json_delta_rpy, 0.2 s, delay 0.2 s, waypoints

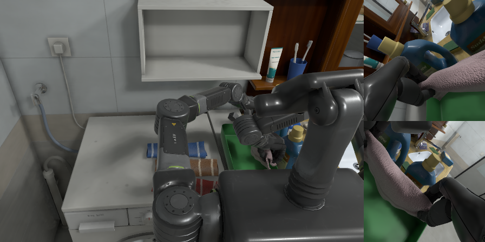R 401 -121 131, 8 -18 -98, 38 -91 20, 8, tips 13 32 125, 22 56 126, 4 53 127, -13 48 122, -27 49 109. L 619 -121 134, 24 -13 -96, -26 95 -19, 5, tips 22 -31 125, 21 -53 126, 4 -49 126, -13 -47 121, -28 -49 109. Base. Camera -301 249 786, 81 -7 -58, -6 -100 3

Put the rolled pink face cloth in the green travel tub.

{"right": {"position": {"x": 0.0, "y": -4.6, "z": -20.9}, "grip": 0.00, "thumb": {"thumb_x": 4.2, "thumb_y": 18.3, "thumb_z": -5.5}, "index": {"index_x": -0.9, "index_y": -9.3, "index_z": -2.7}, "middle": {"middle_x": 0.5, "middle_y": -6.6, "middle_z": -3.2}, "ring": {"ring_x": 0.1, "ring_y": -0.4, "ring_z": -0.1}, "little": {"little_x": 0.1, "little_y": 0.0, "little_z": 0.0}}, "left": {"position": {"x": 0.8, "y": -3.3, "z": -20.7}, "rotation": {"roll": 0.0, "pitch": -0.1, "yaw": -0.1}, "grip": 0.00, "thumb": {"thumb_x": -5.7, "thumb_y": -17.4, "thumb_z": -5.5}, "index": {"index_x": -0.8, "index_y": 11.1, "index_z": -4.5}, "middle": {"middle_x": 0.4, "middle_y": 4.1, "middle_z": -2.8}, "ring": {"ring_x": 0.0, "ring_y": 0.1, "ring_z": -0.1}, "little": {"little_x": 0.0, "little_y": 0.1, "little_z": 0.0}}, "base": {"forward": -0.3, "left": 0.0, "turn_left": 0.0}}
